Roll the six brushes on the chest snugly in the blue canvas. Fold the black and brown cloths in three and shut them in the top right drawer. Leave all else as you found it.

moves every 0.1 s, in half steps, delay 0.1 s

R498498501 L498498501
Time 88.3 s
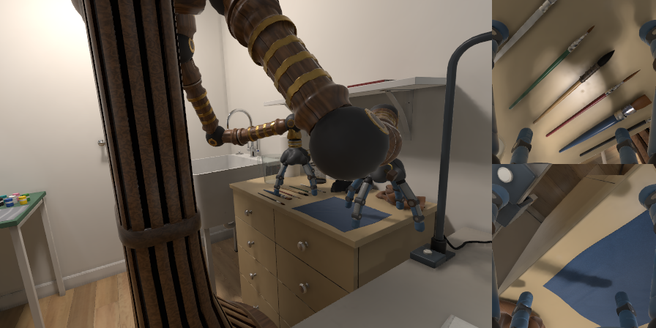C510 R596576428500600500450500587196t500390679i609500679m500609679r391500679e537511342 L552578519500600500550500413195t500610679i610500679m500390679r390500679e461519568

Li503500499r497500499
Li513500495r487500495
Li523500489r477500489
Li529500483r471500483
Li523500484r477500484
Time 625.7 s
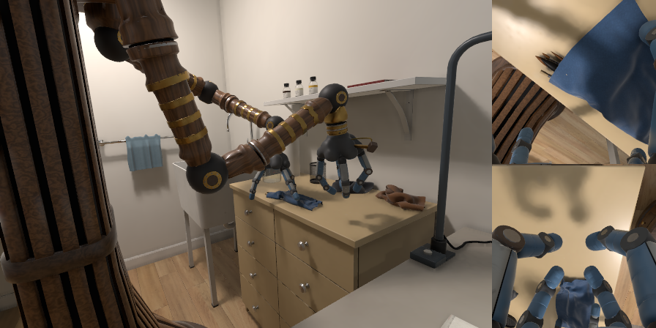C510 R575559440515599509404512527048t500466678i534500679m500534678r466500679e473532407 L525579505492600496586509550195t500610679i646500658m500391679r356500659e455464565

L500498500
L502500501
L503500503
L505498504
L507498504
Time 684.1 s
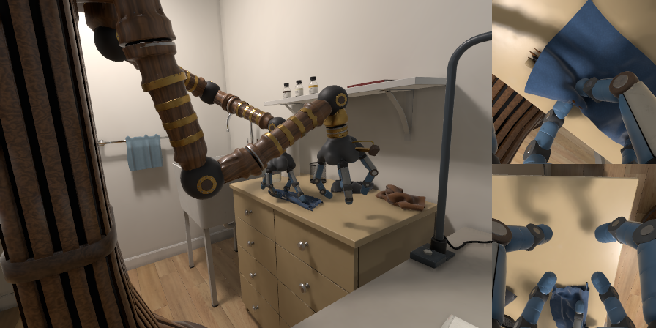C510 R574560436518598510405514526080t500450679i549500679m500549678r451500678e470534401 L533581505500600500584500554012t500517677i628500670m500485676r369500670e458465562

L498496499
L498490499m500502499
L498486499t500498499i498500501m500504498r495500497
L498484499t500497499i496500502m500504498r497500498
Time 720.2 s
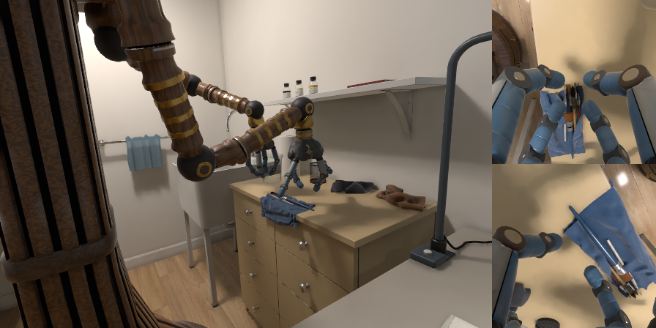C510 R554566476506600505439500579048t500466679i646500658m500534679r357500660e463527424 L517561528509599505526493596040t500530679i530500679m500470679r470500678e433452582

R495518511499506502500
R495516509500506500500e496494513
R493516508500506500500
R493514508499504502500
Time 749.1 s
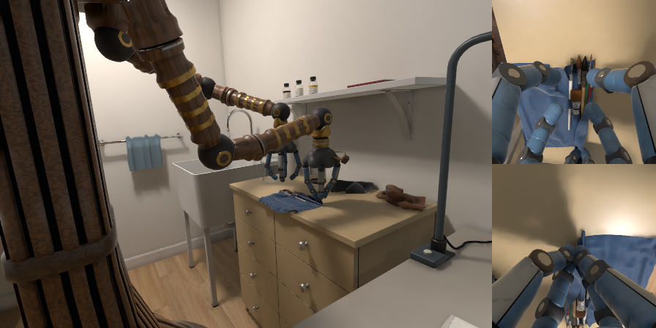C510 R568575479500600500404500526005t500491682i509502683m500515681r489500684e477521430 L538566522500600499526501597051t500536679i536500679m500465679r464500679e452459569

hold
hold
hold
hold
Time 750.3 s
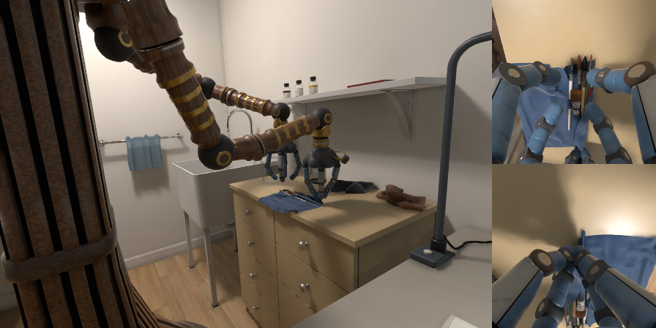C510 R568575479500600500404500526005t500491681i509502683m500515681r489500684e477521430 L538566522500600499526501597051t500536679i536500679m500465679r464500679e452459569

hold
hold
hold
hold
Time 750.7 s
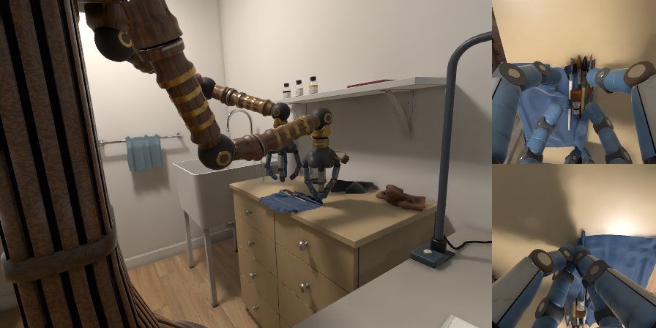C510 R568575479500600500404500526005t500491681i509502683m500515681r489500684e477521430 L538566522500600499526501597051t500536679i536500679m500465679r464500679e452459569

hold
hold
hold
hold
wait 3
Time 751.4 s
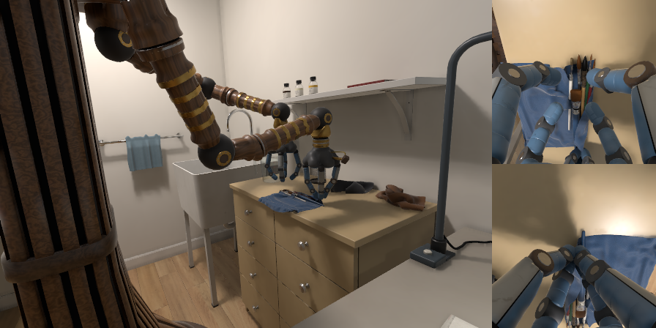C510 R568575479500600500404500526005t500491681i509502683m500515681r489500684e477521430 L538566522500600499526501597051t500536679i536500679m500465679r464500679e452459569

hold
hold
hold
hold
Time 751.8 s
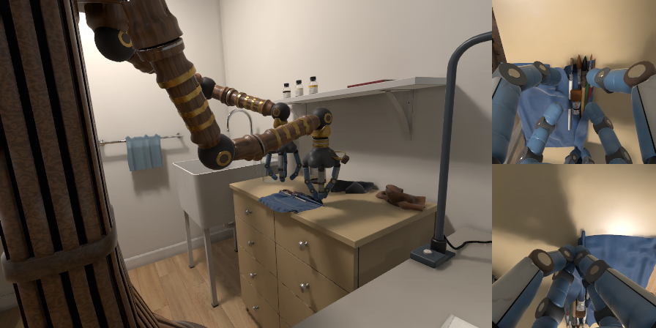C510 R568575479500600500404500526005t500491681i509502683m500515681r489500684e477521430 L538566522500600499526501597051t500536679i536500679m500465679r464500679e452459569

hold
hold
hold
hold
hold
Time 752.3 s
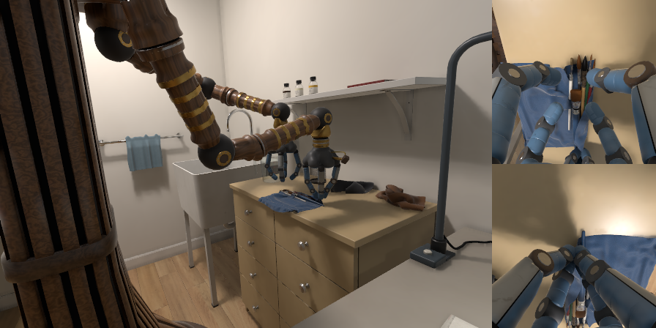C510 R568575479500600500404500526005t500491681i509502683m500515681r489500684e477521430 L538566522500600499526501597051t500536679i536500679m500465679r464500679e452459569

hold
hold
hold
hold
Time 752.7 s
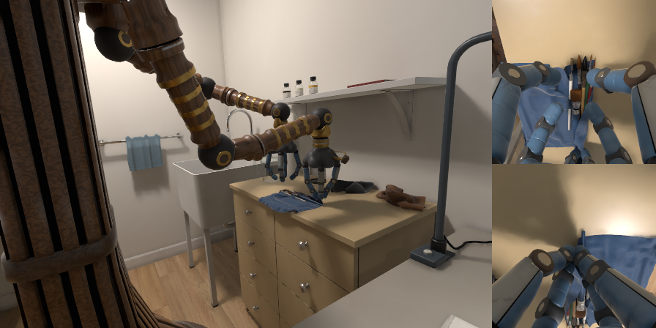C510 R568575479500600500404500526005t500491681i508502683m500515681r489500684e477521430 L538566522500600499526501597051t500536679i536500679m500465679r464500679e452459569

hold
hold
hold
R499496498
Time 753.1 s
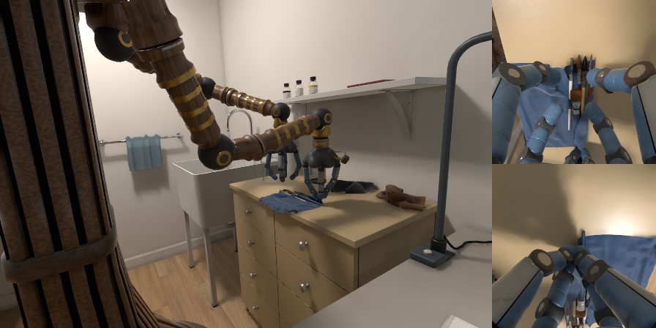C510 R568575479500600500404500526005t500491681i508502683m500515681r489500684e477521430 L538566522500600499526501597051t500536679i536500679m500465679r464500679e452459569

R501492498
R502488501
R502488501
R500486500
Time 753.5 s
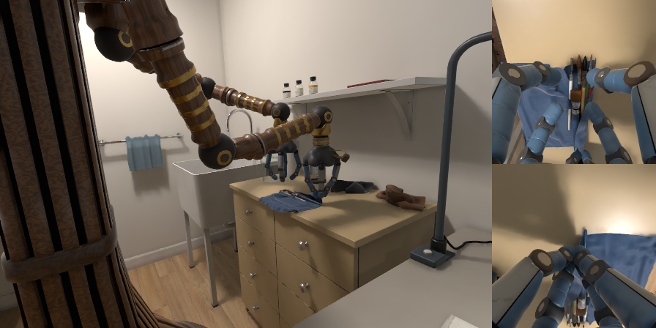C510 R569572479500600500404500526005t500491681i508502683m500515681r489500684e477521431 L538566522500600499526501597051t500536679i536500679m500465679r464500679e452459569

R500486500
R502486501
R502488501
R500490500
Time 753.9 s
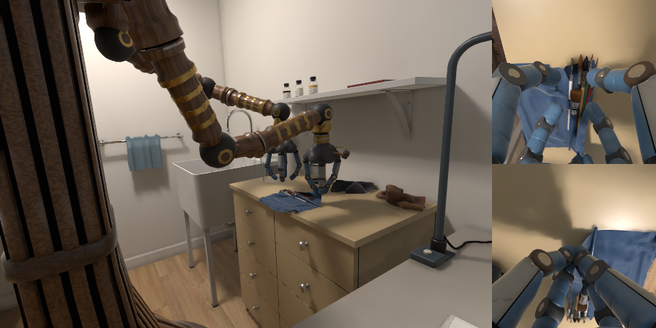C510 R569570480500600500404500526005t500491681i508502683m500515681r490500684e478520432 L538566522500600499526501597051t500536679i536500679m500465679r464500679e452459569

R501492498
R501494498
hold
hold
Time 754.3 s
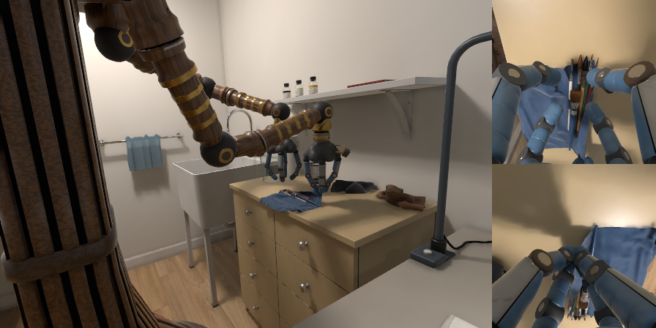C510 R569569480500600500404500526005t500491681i508502683m500515681r490500684e478520432 L538566522500600499526501597051t500536679i536500679m500465679r464500679e452459569

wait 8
R499498498
hold
hold
hold
hold
hold
hold
hold
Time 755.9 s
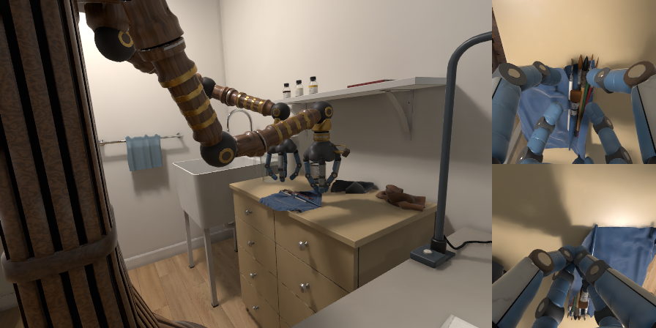C510 R569569480500600500404500526005t500491681i508502683m500515681r489500684e478520432 L538566522500600499526501597051t500536679i536500679m500465679r464500679e452459569

hold
hold
hold
hold
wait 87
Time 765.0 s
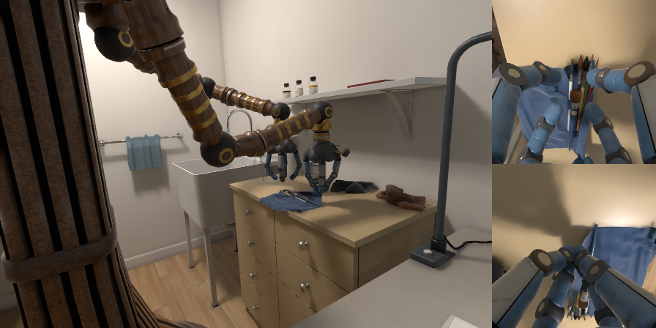C510 R569569480500600500404500526005t500491681i508502683m500516681r489500684e478520432 L538566522500600499526501597051t500536679i536500679m500465679r464500679e452459569

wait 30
R499498498502500501500 L502498494498500499500
R499498498504500501500 L507498490495500496500
R499496496507500504500 L513500485493500496500
R501496496509500505500 L516500482490500493500
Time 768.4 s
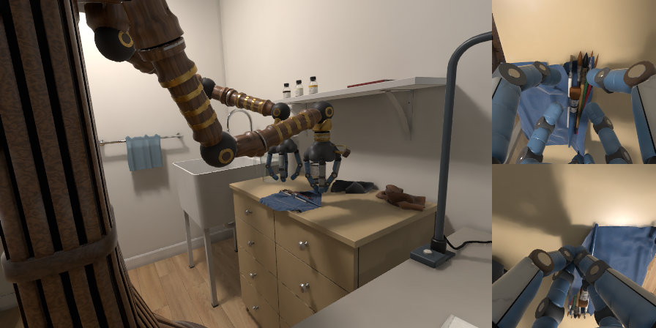C510 R569569480498600503404498526005t500491681i508502683m500516681r489500684e478520432 L540566520502600496526503596051t500536679i536500679m500465679r464500679e452460569

R501496496511500505500 L517500478488500492500
R499496496511500505500 L519500477486500492500
R499496496512500508500 L522500475486500492500
R501496496512500508500 L520502475486500492500
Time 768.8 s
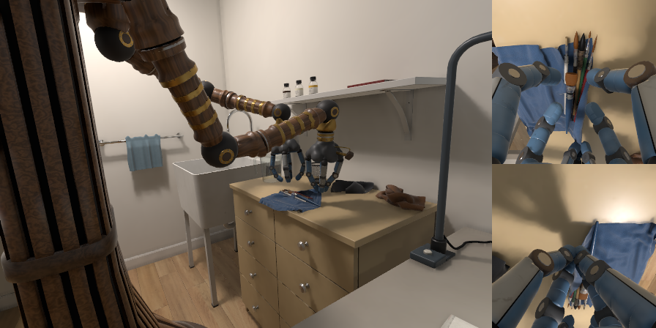C510 R569568480494599511404491526005t500491681i508502683m500516681r489500684e479520431 L545566515507599486527512596051t500536679i536500679m500465679r464500679e450464568

R501496496512500508500 L522502473484500489500
R501496496513500506500 L522500473484500489500e496522493
R501496496513500506500 L520500475486500492500
R502496494512500508500 L522500475486500492500
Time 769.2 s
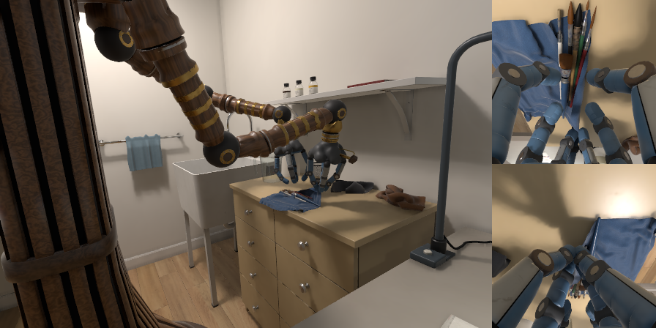C510 R570568480488597521405483524005t500491681i508502683m500516681r489500684e481520431 L551567509514595474528522594051t500536679i536500679m500465679r464500679e449469567

R500496494512500508500 L522502475484500489500
R499496496513500506500e510492507 L520502475484498489500
R501496498511500505500 L517502478486498492500
R500496500509500505500 L516500482490500493500
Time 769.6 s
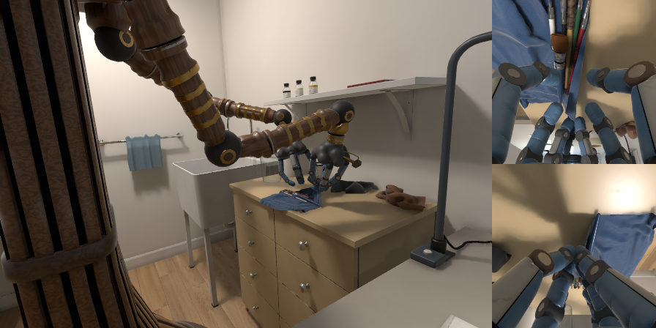C510 R570567480484594529405477523005t500491681i509502683m500516681r490500684e482519431 L555567504520591465529529591051t500536679i536500679m500464679r464500679e447475565

R499498496507500504500 L513500483492500493500
R499498496505500504500 L508500488495500496500
L504498493
L501498496498500499500
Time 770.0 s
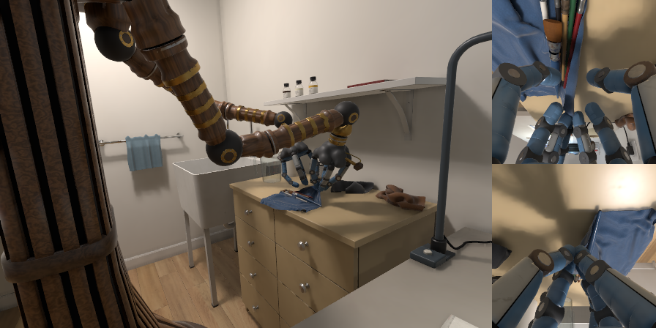C510 R570567480482593532406474522005t500491681i509502683m500516681r489500684e483519431 L558568502522589461530532590051t500536679i536500679m500464679r464500679e447477564

hold
hold
hold
R499498498
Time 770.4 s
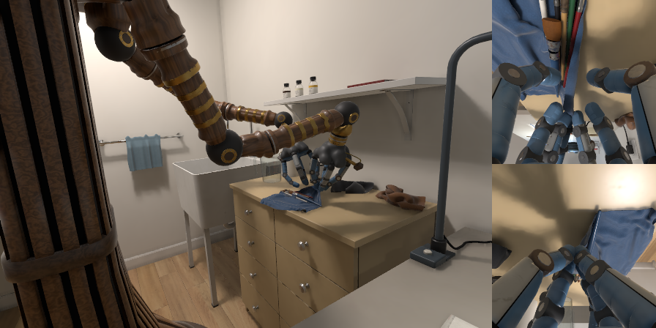C510 R570567480482593532406474522005t500491681i509502683m500516681r489500684e483519431 L558568502522589460530533590051t500536679i536500679m500464679r464500679e447478564

hold
hold
hold
hold
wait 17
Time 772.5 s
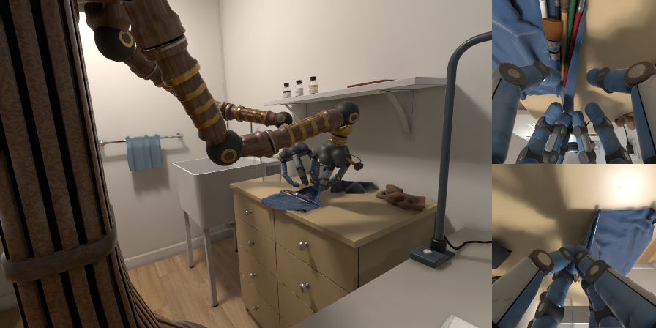C510 R570567480482593532406474522005t500491681i509502683m500516681r489500684e483519431 L558568502522589460530533590051t500536679i536500679m500464679r464500679e447478564

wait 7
L499502496
L500506494
L500510492
L501514490
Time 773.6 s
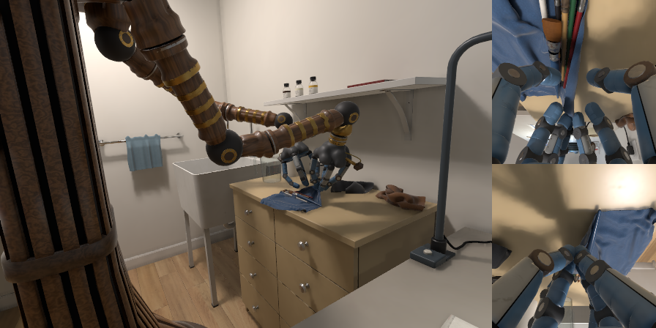C510 R570567480482593532406474522005t500491681i509502683m500516681r489500684e483519431 L558569501522589460530533590051t500536679i536500679m500464679r464500679e447478563

L501514490
L503514490e509504490
L502512492e511502491
L500508494
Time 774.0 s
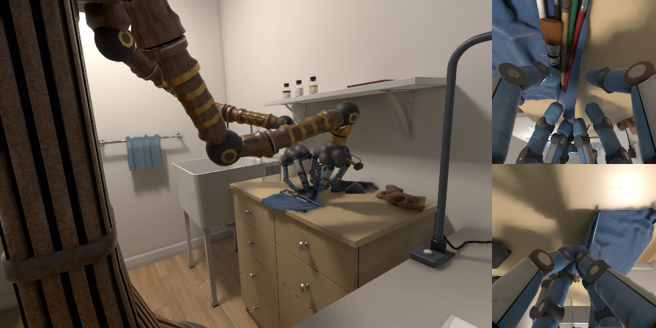C510 R570567480482593532406474522005t500491681i509502683m500516681r489500684e483519431 L559573499522589460530533590051t500536679i536500679m500464679r464500679e449480561

hold
hold
hold
L501500498t500497500i496500500m500504500r504500500
Lt500491500i491500500m500509500r509500500
